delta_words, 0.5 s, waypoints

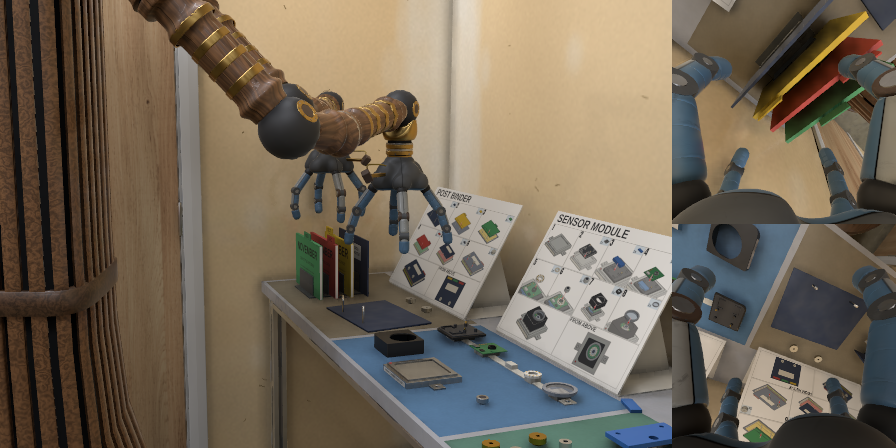R 138 315 1776, 0 100 0, -3 0 100, 195, tips 0 -110 179, 109 0 179, 0 109 179, -109 0 179. L -19 317 2181, 0 100 0, 33 0 -94, 164, tips 0 93 179, 90 0 179, 0 -90 179, -90 0 179. Base. Camera 525, 0 16 99, 100 0 0

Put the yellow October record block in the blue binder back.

R left 8 down 19 away 18 cw 13 L right 6 down 3 near 9 ccw 29 close 33t500485500i479500500m500521500r521500500
